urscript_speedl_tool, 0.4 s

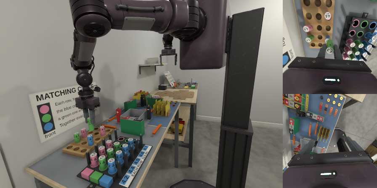R 230 3 1110, 0 100 0, 100 0 -2, 110. L -269 256 589, -1 100 0, 92 0 -39, 25. Base. Camera 407, -1 22 98, 100 5 0

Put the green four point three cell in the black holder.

speedl(in_tool([0.000, 0.000, 0.000, 0.00, 0.00, 0.00]), a=5) # right
rq_move(0) # right
speedl(in_tool([0.042, 0.199, -0.002, 0.00, 0.00, 1.28]), a=5) # left
rq_move(255) # left
set_base([0.000, 0.000, 0.000])
